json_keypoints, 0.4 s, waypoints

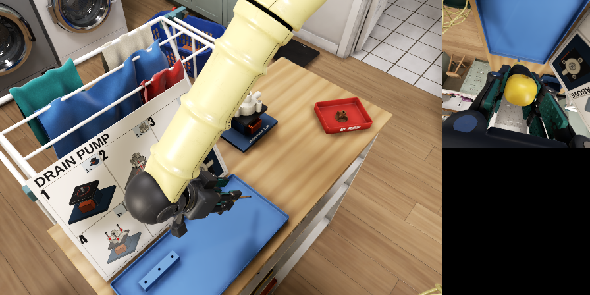R 647 66 167, -13 -68 -72, 97 -23 3, 30. Camera 418 387 817, 37 -51 -78, -80 -60 0
{"arm": {"points": [663.4, 147.5, 253.6, 622.8, 71.9, 166.0, 671.9, 60.5, 167.5]}}

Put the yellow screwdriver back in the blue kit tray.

{"arm": {"points": [658.1, 153.7, 215.2, 620.7, 73.6, 130.4, 668.6, 65.6, 130.7]}}
